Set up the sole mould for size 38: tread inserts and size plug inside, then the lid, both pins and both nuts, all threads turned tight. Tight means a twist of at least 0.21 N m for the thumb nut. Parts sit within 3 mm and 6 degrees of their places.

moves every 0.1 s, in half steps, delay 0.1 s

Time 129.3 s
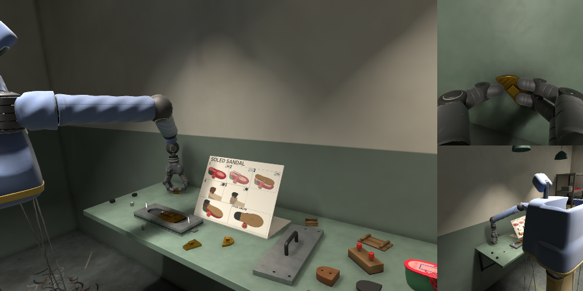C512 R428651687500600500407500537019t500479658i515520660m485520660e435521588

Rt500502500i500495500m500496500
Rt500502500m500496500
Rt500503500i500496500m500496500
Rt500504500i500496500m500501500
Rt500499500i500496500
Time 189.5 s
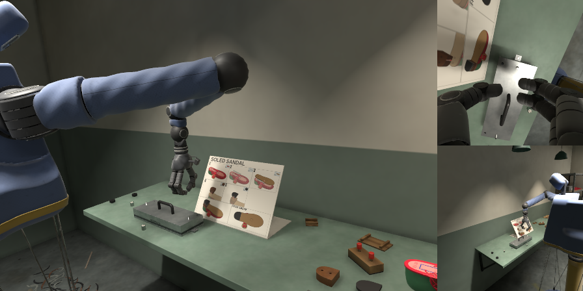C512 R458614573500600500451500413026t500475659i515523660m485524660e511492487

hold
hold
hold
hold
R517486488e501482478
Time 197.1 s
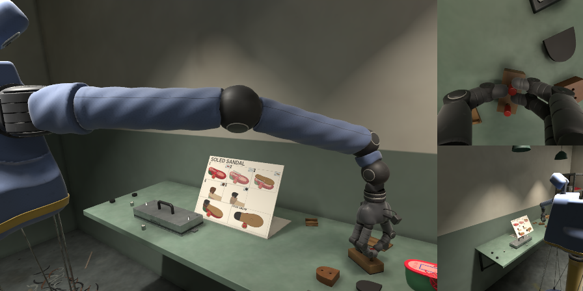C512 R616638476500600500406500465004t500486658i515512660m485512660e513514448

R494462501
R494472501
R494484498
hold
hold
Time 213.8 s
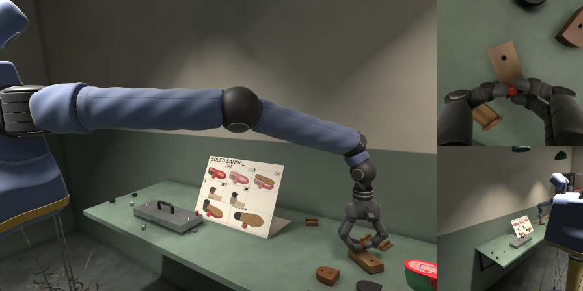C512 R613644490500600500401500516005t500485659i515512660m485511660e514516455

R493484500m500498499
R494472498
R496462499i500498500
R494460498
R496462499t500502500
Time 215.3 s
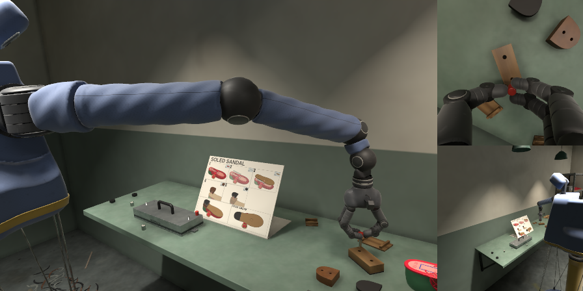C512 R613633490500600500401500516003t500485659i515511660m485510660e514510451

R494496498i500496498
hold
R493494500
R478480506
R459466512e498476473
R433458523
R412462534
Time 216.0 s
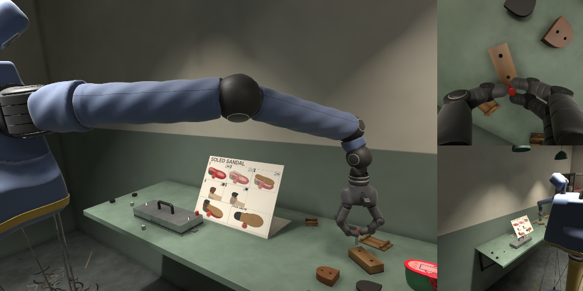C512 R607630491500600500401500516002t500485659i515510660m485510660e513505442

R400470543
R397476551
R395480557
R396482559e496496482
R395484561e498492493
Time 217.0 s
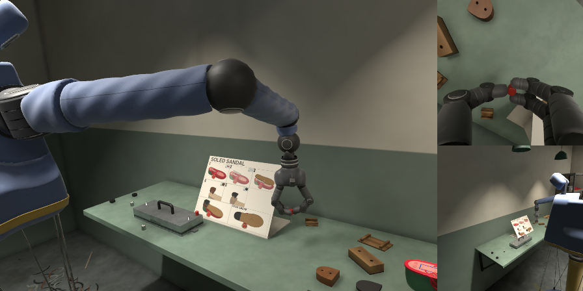C512 R556620520501600499401501516002t500485659i515510660m485510660e509501428

R401490566502500501500i500497499e507492530
R401490566e508494536
R400492567e509494544
R400492567
R401492569
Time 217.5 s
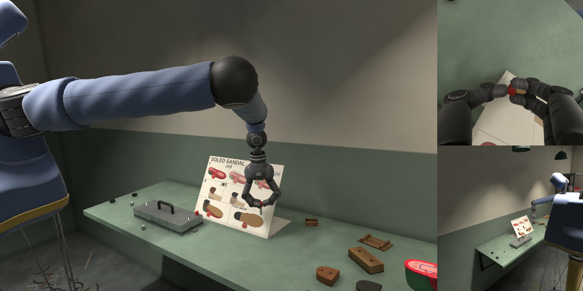C512 R531619537502600500401502516002t500485659i515511660m485510660e512498437

R403492567
R401494569500498500500e509494569
R403494570
R403494570
R403494570
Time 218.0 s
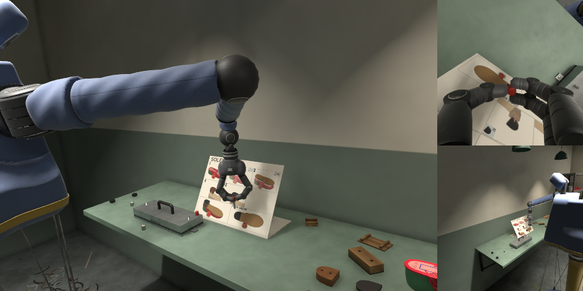C512 R506618555502600500401502515002t500485659i515511660m485510660e514497456

R403496570e501498586
R405496571e499494589
R403496570e494496595
R403496570
R403498570500500500500e484488605
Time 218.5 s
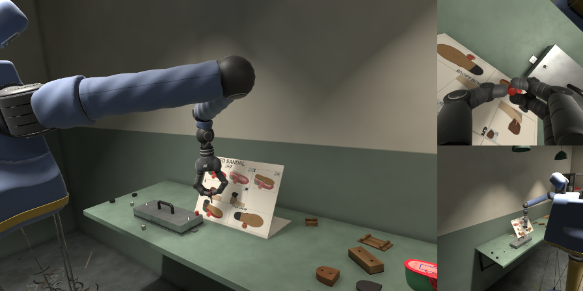C512 R481617573502600500401502515002t500485659i515511660m485510660e513496481

R405498571e476472612
R403496573e473478610
R405498571e472496601
R406502569e470506597
R406502572e463512602
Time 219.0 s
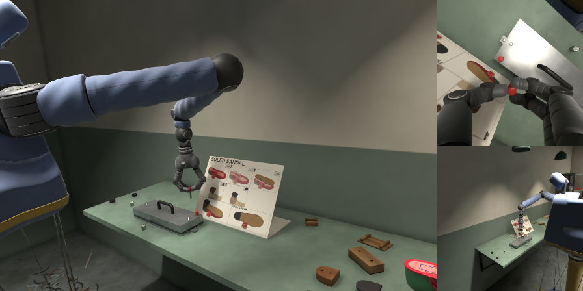C512 R457618592502600499401502515002t500485659i515511660m485510660e505491510

R406500572501498498500e460508600
R405502571e455510601
R403506570e453516597
R405504571e445508597
R407508571e438484596
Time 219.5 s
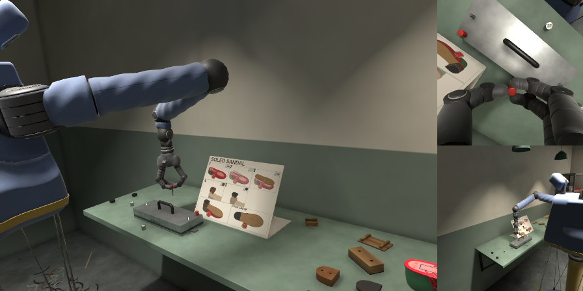C512 R433619611503600499401503514002t500485659i515511660m485510660e492493537

R412510564e435484591
R421508559e445500574
R431516549e452518561
R447518538
R462522527
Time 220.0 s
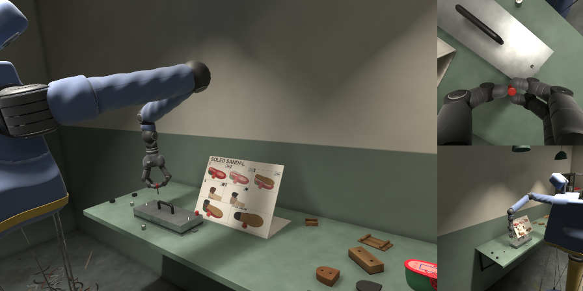C512 R412623626503600499401503514002t500485659i515511660m485510660e477493557

R478524513
R489524504
hold
R498502499
hold
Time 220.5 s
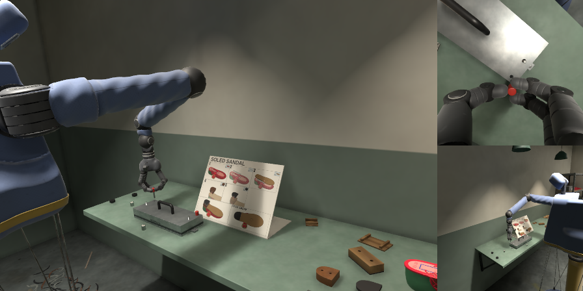C512 R409629629502600500401503514002t500485659i515511660m485510660e475496559

R497498500
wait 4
R498498499
R500498500
hold
R498498499
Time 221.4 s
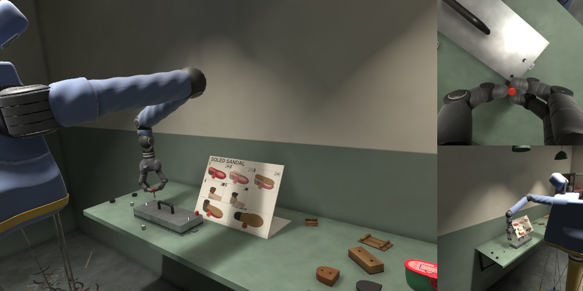C512 R409629629502600500401502514002t500485659i515511660m485510660e475497559

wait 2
R498502496
R496506492i500496497
R496508489499500502500
R494506491
R496506495i500498499
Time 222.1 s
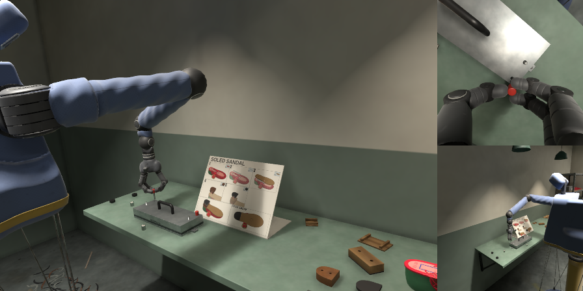C512 R409630627502600499401502514002t500485659i515510660m485510660e476498559

R497504498
R497502498
R497502498
R497504500
R497506500
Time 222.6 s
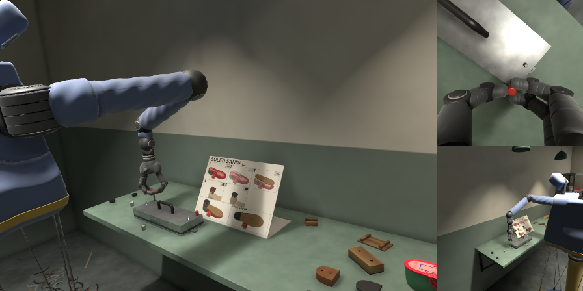C512 R409632627502600499401502514002t500485659i515511660m485510660e476499559

R497506500
R498508499
R498510499
R498512499
R497508500
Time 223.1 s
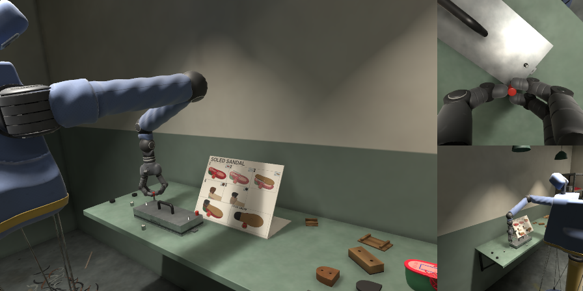C512 R409634627502600499401502514002t500485658i515510660m485509660e476501559

R497504500
hold
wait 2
Rt500500499i500501499m500501499
Rt500496500i500506500m500507500
Rt500493500i500510500m500511500
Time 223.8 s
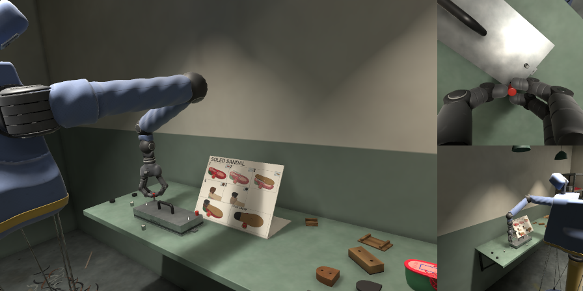C512 R409635627502600499401502514003t500485658i515511660m485510659e476502559

Rt500492501i500510501m500511501
Rt500495501
Rt500498500i500502500m500503500
hold
R497496500
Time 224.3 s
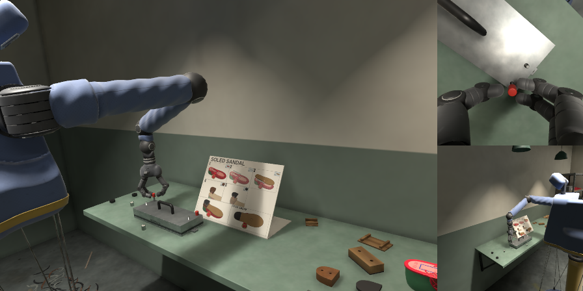C512 R409635627502600499401502514021t500477659i515521660m485521660e476502559

R497486500
R497476500e502484497
R496468499e504478495
R491468498e502482497
R482480501502500501500e495494504
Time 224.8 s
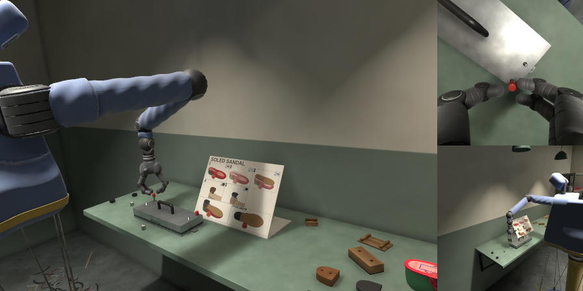C512 R409630627502600500401502514021t500477658i515521660m485521660e476498559

R473494502500500503500
R470504503
R473510502
R482520501
R493528500
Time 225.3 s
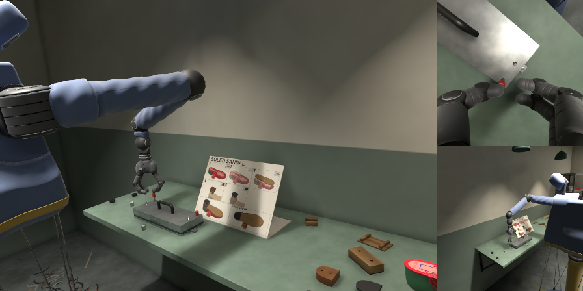C512 R403632628500600500401500514021t500478658i515521660m485521660e474499561

R498532499
R498534499
R496530499
R496526499t500499502
R496518499
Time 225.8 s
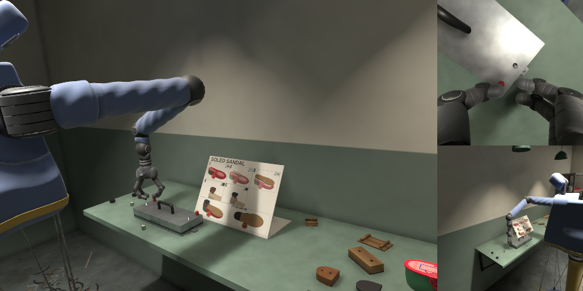C512 R403638628501600500401501514019t500480655i515521660m485521660e473504562

Rt500497505
Rt500496506
R497514498500500503500t500495507
Rt500494508
Rt500493508
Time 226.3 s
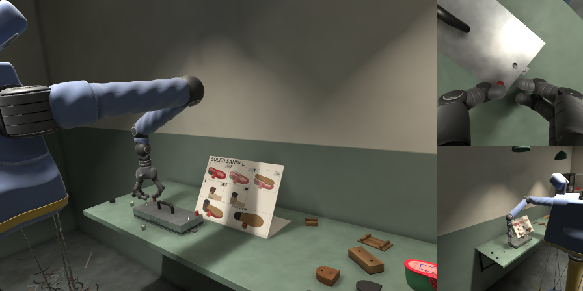C512 R403638628501600500401501514018t500481655i515521660m485521660e473505562

R497510498t500492509
R497498498t500491509
R498482499t500491509e509486492
R500470497t500491508
R498462499
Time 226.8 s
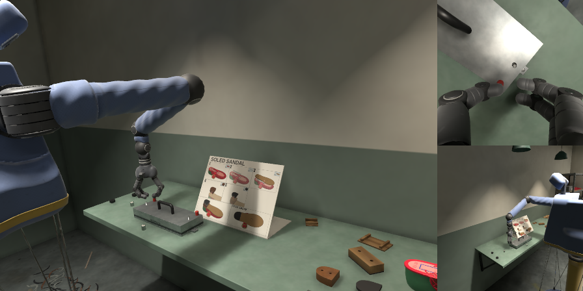C512 R403635628501600500401501514026t500473664i515521660m485521660e473501562

R497462498t500502497
R496466499t500505494
R497480500t500505494
Rt500503497
hold
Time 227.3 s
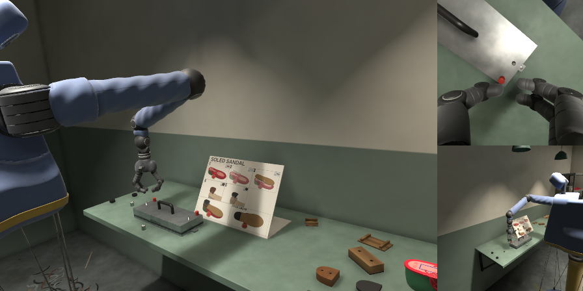C512 R403629628500600500401500514022t500477659i515521660m485521660e474498561

hold
Ri500500501m500500501
R497498498t500492508i500508508m500508508
Rt500473517i500529518m500529518
Rt500446520i500547519m500547519
Rt500442510i500555511m500554511
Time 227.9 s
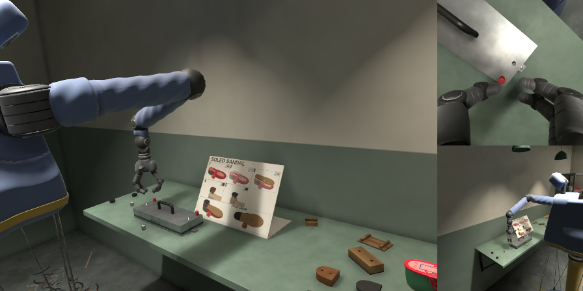C512 R403629628500600500401500514054t500461672i515538674m485538673e474498561

Rt500460501i500538502m500538502
Rt500479496i500520498
Ri500511497m500511497
Rm500507498
R496496502t500504500i500499499m500498499
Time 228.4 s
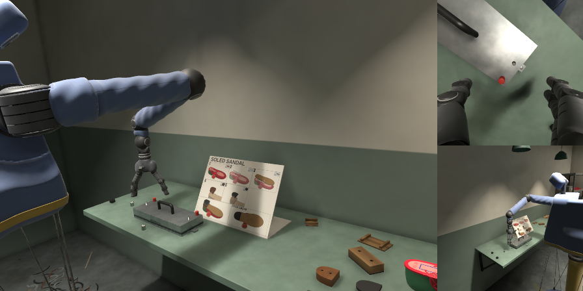C512 R403629628500600500401500514152t500409677i515587679m485587679e474498561

R490482510504494498500t500512500i500489500m500489500
R483468520510488497500t500512500i500489500m500488500
R473464532521476496500t500511499i500490499m500489499
R466472542530466493500t500507499i500490499m500489499
R462480547537456488500t500506500i500489500m500489500e496484502
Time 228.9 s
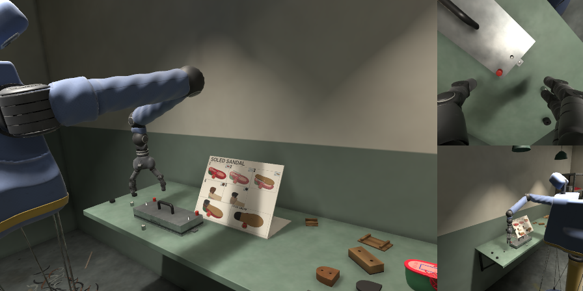C512 R399624633502599510400501502129t500423677i515575678m485574678e473494561

R460486547541452486500t500506500i500488500m500488500e496488502
R460490550540448483500t500507500i500488500m500487500e494494505
R462494551536446479500t500508500i500489500m500488500e491500508
R462498551528444476500t500508500i500488500m500488500e481502518
R460502553519442474500t500508500i500488500m500488500e475498524
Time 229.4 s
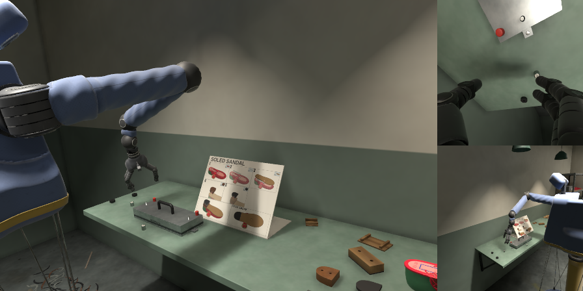C512 R390621647504591542410522462101t500433677i515558678m485556678e469491565

R460500557510440473500t500509500i500488500m500488500
R460502557502440471500t500509500i500488500m500488500
R459504554497440470500t500510500i500488500m500488500
R459506554493440472500t500509500i500488500m500490500e438478543
R463508557486442475500t500511500i500495500m500495500e432476544
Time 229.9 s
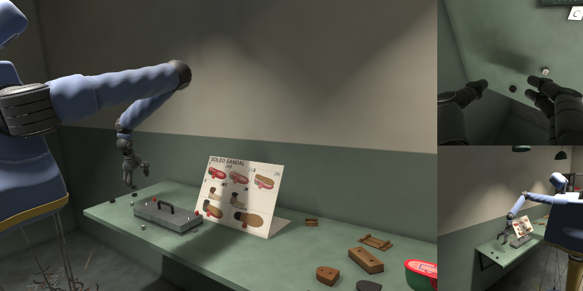C512 R380622661502588547450542424070t500447677i515540678m485538678e456486575

R463508557477444478500t500512500i500495500m500497500e417478551
R464512555466446482500t500512500
R464514555462448484500t500501500m500498500
R465518554461454488500t500502499i500496499m500496499
R466522549462458491500t500501500i500499500m500499500e393554557
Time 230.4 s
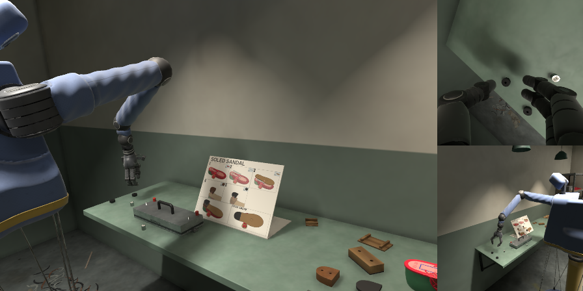C512 R371626676499597523501523403052t500459677i515534678m485534678e430483589

R468528546466464495500t500506499i500498499m500498499e402586551
R471538538474470498500t500507500i500497500m500498500e412598541
R477544528487482498500t500500501i500501500m500501500e437592528
R486544515494492498500t500502500i500499500m500499500e462582517
R494536505i500503500m500502500e486562509
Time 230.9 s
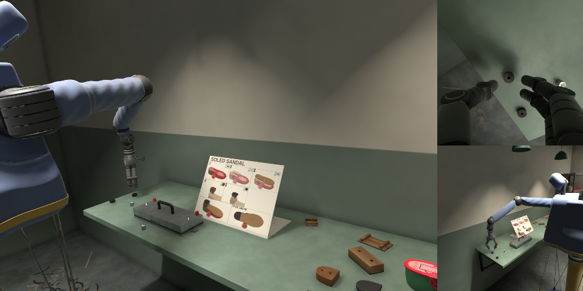C512 R364636686499600500526500403046t500464677i515531678m485532677e412504598

R498530499501500498500t500501500m500502501e493548502
R500514497e499530502
Re498510499
hold
hold
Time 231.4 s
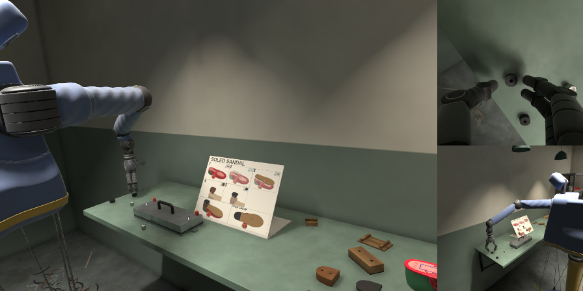C512 R364641686500600499527500404047t500464677i515534678m485534678e412510598

R500496500
hold
hold
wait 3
R501498496
hold
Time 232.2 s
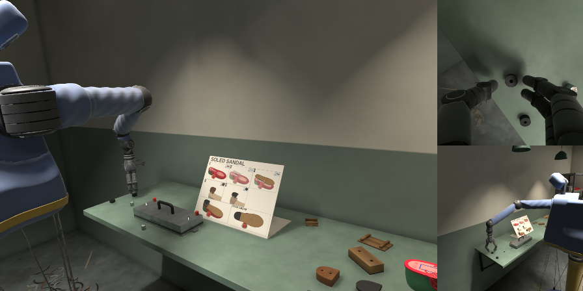C512 R364641686500600500527500404047t500464677i515534678m485534678e412510598

hold
hold
R500506497
R500516497
R500524497
R498524499
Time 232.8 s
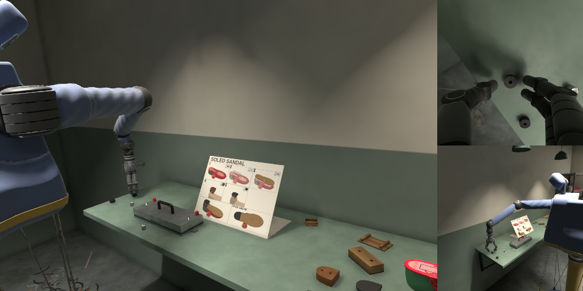C512 R364644686500600500527500404047t500464677i515534678m485534678e411512598

R498522499
R498516499
hold
hold
hold
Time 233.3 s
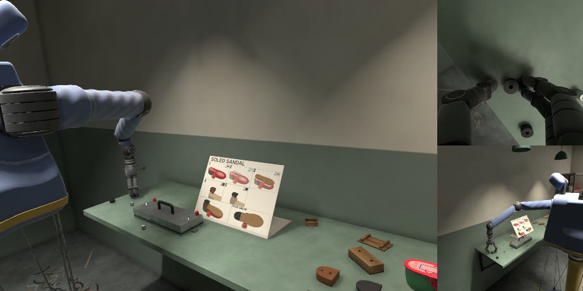C512 R364648686500600500527500404047t500464677i515534678m485534678e410515599

Rt500505500i500496501m500494500
hold
Rt500505500i500495500m500494500
Rt500505500i500494500m500494500
Rt500505500i500494500m500494500
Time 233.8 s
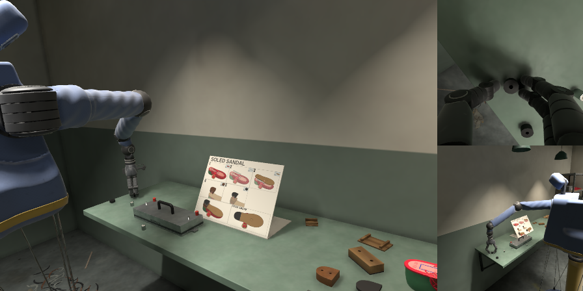C512 R364648686500600500527500404036t500470677i515529678m485527678e410515599

Rt500505500i500495500m500494500
Rt500505500i500494500m500494500
Rt500505500i500494500m500494500
Rt500505500i500494500m500494500
Rt500500499i500494500m500499500
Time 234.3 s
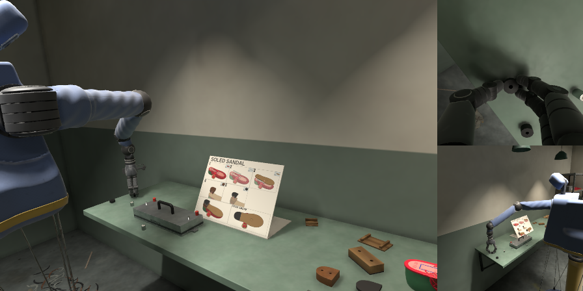C512 R364648686500600500527500404022t500476677i515521679m485521679e410515599

Rt500500499i500498499m500500499
Rt500506498i500497499m500495498
Rt500510497i500496498m500492497
hold
R500492497i500495498
